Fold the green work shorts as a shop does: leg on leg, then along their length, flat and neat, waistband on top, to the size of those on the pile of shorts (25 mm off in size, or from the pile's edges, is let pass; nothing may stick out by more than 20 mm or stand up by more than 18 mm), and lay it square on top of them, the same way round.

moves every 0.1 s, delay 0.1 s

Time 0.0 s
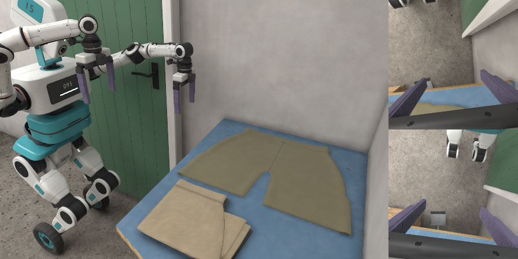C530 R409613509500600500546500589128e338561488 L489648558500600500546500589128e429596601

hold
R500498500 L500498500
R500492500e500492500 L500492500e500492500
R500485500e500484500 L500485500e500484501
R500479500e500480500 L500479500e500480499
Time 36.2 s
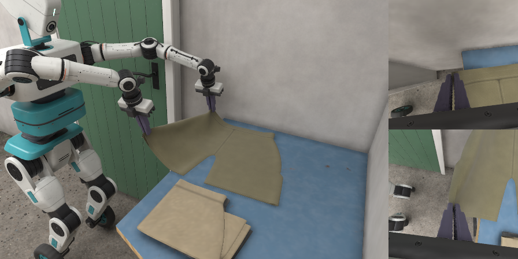C530 R453648502517594530589498455004e376564451 L524665585517594529589498454006e447589599

R511483493499501497500 L504495498499500498500
R513482493498500497500 L505494498499500498500
R513481493498500497500 L506493497499500497500
R514482493498500497500 L506493497498501496500
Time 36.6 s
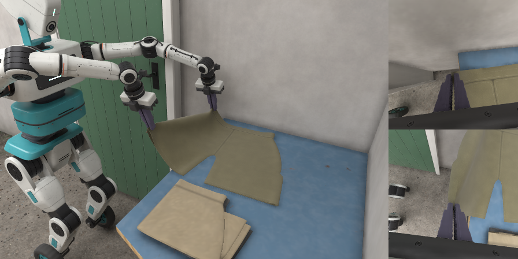C530 R459641499521594527589493454004e376562453 L526662584520594528589494455006e446588600

R515483492498500497500 L506493497498501496500
R514485492499500497500 L505494497499500497500
R514486492499501497500 L505494497499500497500
R514488492498500497500 L506494497499500497500
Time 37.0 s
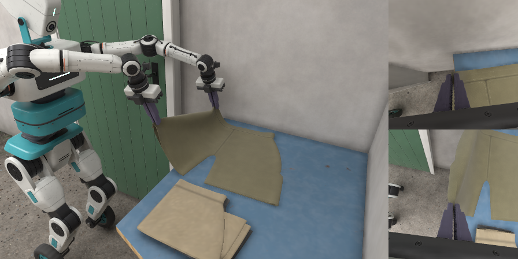C530 R465634496525593526588489454004e377562454 L528660583525593526588489454006e446586601

R514488493498500497500 L505494498499500497500
R512490494499500498500 L504495498499500497500
R511491494499500498500 L504495498499500498500
R510492494499500498500 L504496498499500498500
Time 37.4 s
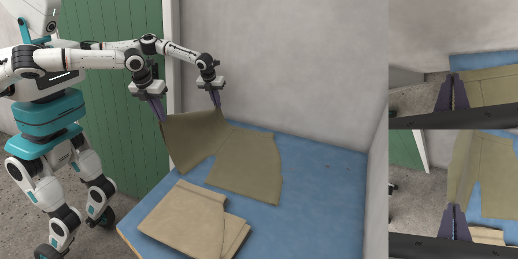C530 R471629492528593524588485455004e379563457 L531657582529593524588485454006e446585602

R508494495499501498500 L503497499499500498500
R504497498 L502498500
R501498499
hold
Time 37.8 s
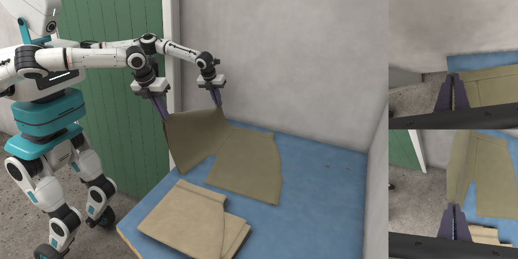C530 R473628491530593523587483454004e380564459 L532656581530593523587483455006e446585602

hold
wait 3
B502500500
B510500500
B524500500
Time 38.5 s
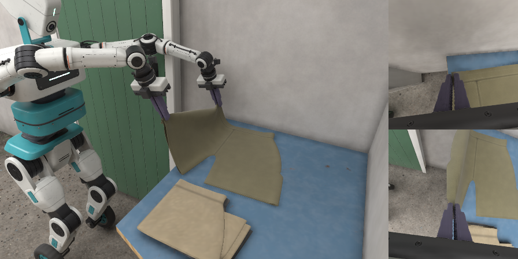C530 R474627491530593523587483454004e381564458 L533656581530592523587482454006e447585601

B538500500
B548500500
B555500500
B558500500
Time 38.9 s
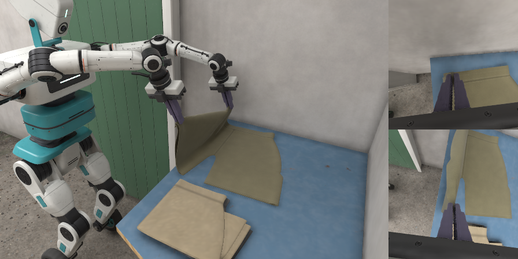C530 R492627481530593523587483454004e399564449 L551656571530592523587483454006e465585592

B557500500
B551500500
B542500500
B531500500
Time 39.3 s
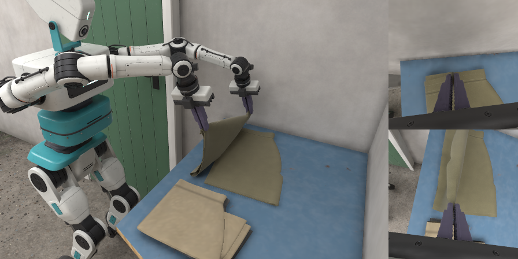C530 R511628471530593523587483454004e416564440 L570656561530593523587483455006e482585583

B517500500
hold
R498498501
hold
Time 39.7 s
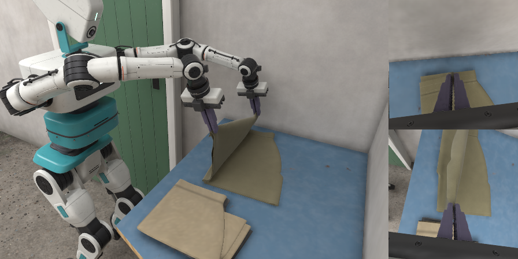C530 R517627469530593523587483454004e423564436 L575656559530593523587483455006e490585579

hold
hold
L500500500
hold
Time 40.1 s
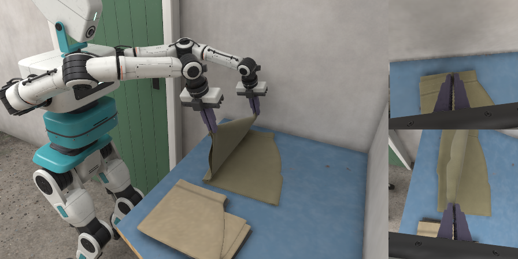C530 R517628469530593523587483454004e423564436 L575656559530593523587483454006e489585580

hold
L500500500
hold
hold
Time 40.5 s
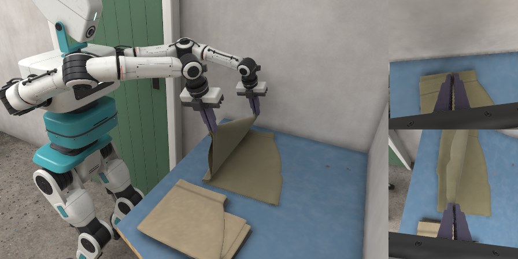C530 R517628469530593523587483454004e423564436 L575656559530592523587483454006e489585580

hold
hold
hold
hold
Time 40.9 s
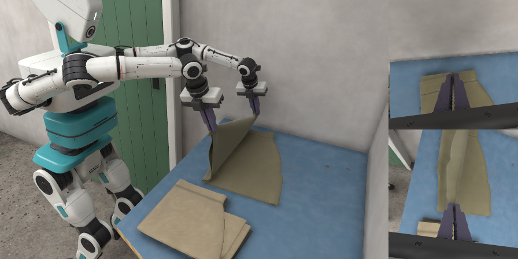C530 R517628469530593523587483454004e423564436 L575656559530593523587483454006e489585580

hold
hold
hold
hold
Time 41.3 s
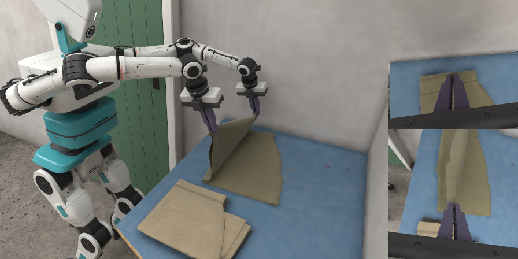C530 R517628469530593523587483454004e423564436 L575656559530593523587483454006e489585580

hold
hold
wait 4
R499500501 L499500501
R497500502 L497500502 B503500500
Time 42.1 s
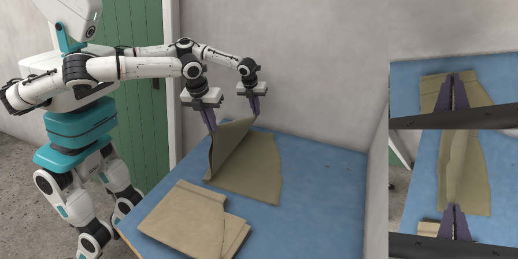C530 R517628469530593523587483454004e423563436 L575656559530592523587483454006e489585580

R494499502 L495500503 B506500500
R493499503 L494500503 B508500500
R491500504 L491500505 B510500500
R489500505 L489499506 B512500500
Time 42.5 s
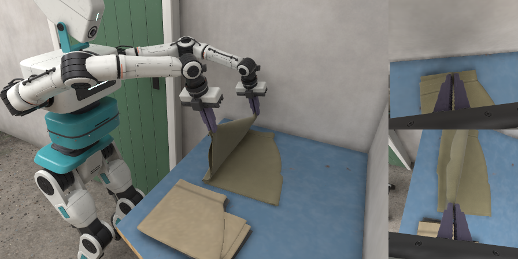C530 R516628469530593523587483454004e424561432 L575656559530592523587483454006e491584584

R489500505 L489500506 B513500500
R488500506 L488500506 B514500500
R487500507 L487500507 B515500500
R486499507 L487500508 B515500500
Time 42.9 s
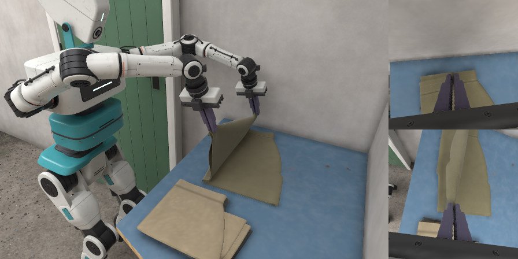C530 R517628469530593523587483454004e426557427 L575656559531592523587482454006e495582588

R487500507 L487500507 B514500500
R487499506 L487500507 B514500500
R488500506 L488500506 B513500500
R490500505 L490500505 B512500500
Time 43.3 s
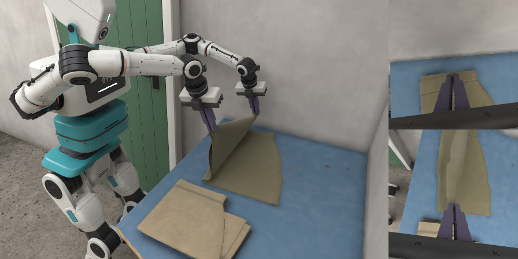C530 R517628469530593523587483454004e429554422 L575656559530592523587483454006e498582592

R491500504 L492500505e496496508 B510500500
R492499504 L493500504 B508500500
R494499503 L494500503 B506500500
R496499502 L497500502 B504500500
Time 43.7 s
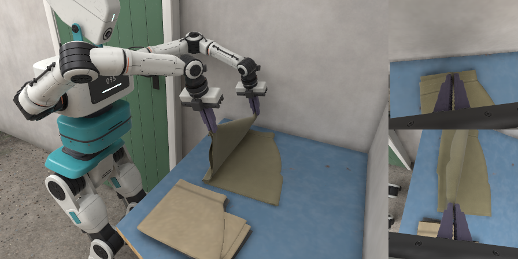C530 R517628469530593523587483454004e430552420 L575656559530592523587483454006e500581593

L499500501
R499500500 L499500501 B501500500
R498500500 L498499501
R498500501 L498500501 B502500500
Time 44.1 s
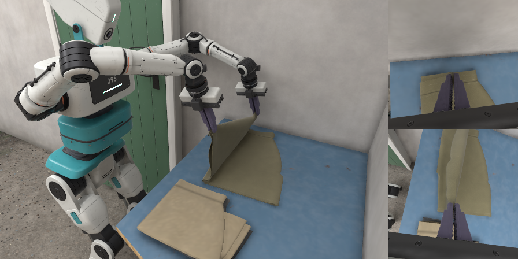C530 R516628469530593523587483454004e430552419 L575656559530592523587483454006e500581594

R497499501 L498500502 B504500500
R497500502 L497500502 B505500500
R496500502 L496500502 B505500500
R495500503 L495500503 B505500500
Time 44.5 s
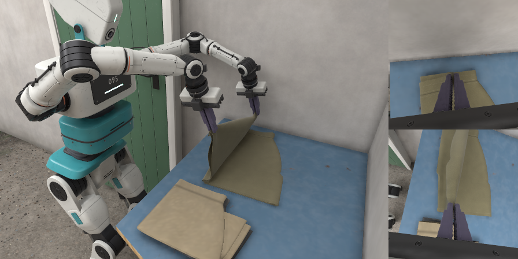C530 R517628469530593523587483454004e431551418 L575656559530592523587483454006e501581595

R494499503 L494500504 B506500500
R493499503 L494500504 B507500500
R493500503 L494500504 B508500500
R492500503e495494502 L493500504 B509500500
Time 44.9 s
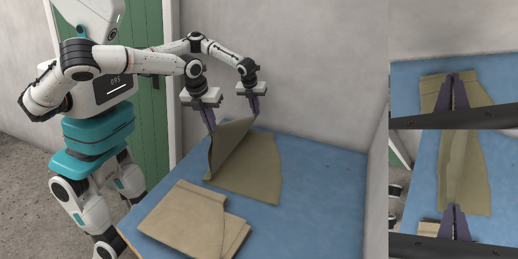C530 R516628469530593523587483454004e432549417 L575656559530592523587483454006e502581596

R492500504 L492500504 B509500500
R492500505 L491500504 B509500500
R491499504 L491500505 B510500500
R491499504 L491500505 B510500500
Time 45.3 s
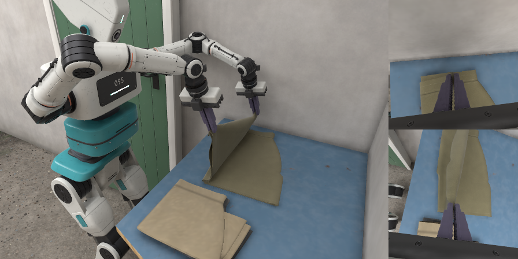C530 R516628469530593523587483454004e434547415 L575656559530592523587483455006e504582598

R491500504 L492500505 B510500500
R491500505 L491500505 B510500500
R490500505 L491500505 B511500500
R490500504 L491500505 B511500500
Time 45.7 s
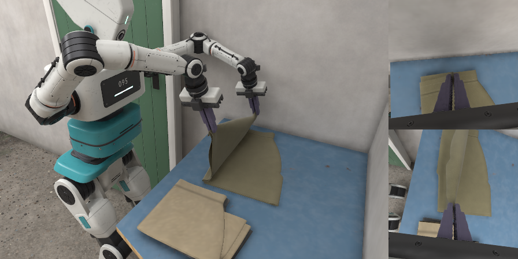C530 R516628469530593523587483454004e436545413 L575656559530592523587483454006e506583600

R491499504 L491500505 B510500500
R491499505 L491500505e495498506 B510500500
R491500505 L491500505 B510500500
R491500504 L492500504 B510500500
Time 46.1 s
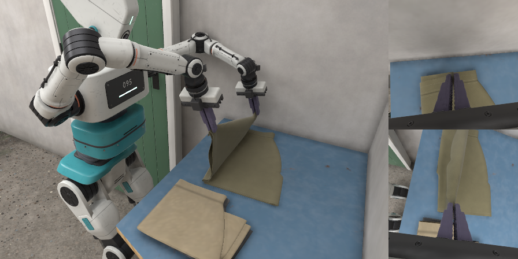C530 R516628469530593523587483454004e438543411 L575656559531592523587483454006e507583601

R492500504 L492500505 B509500500
R492500504 L492500504 B508500500
R492499504 L493500504 B508500500
R493499504 L493500504 B508500500
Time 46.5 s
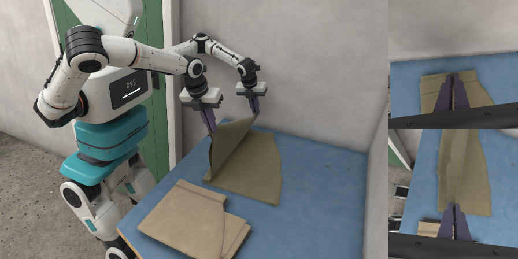C530 R516628469530593523587483454004e440541409 L575656559530592523587483454006e508584602

R494500503 L494500503 B507500500
R494500503 L495500503 B506500500
R495499502 L496499503 B505500500
R496499502 L496500502 B505500500
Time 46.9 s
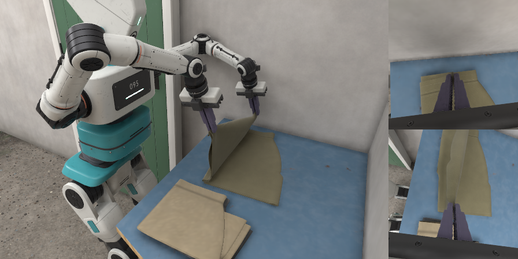C530 R516628469530593523587483454004e441540408 L575656559530592523587483455006e509585603

R497500502 L497500502 B504500500
R498500501 L498500502 B503500500
R498500501 L498500501
B501500500
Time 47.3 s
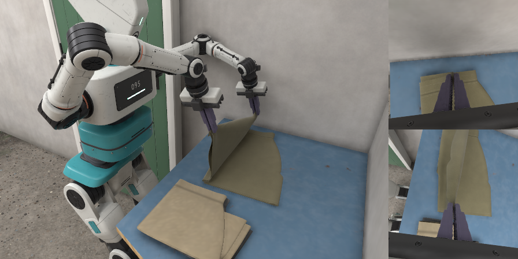C530 R517628469530593523587483454004e442540408 L575656559530593523587483454006e509585603

hold
hold
hold
hold
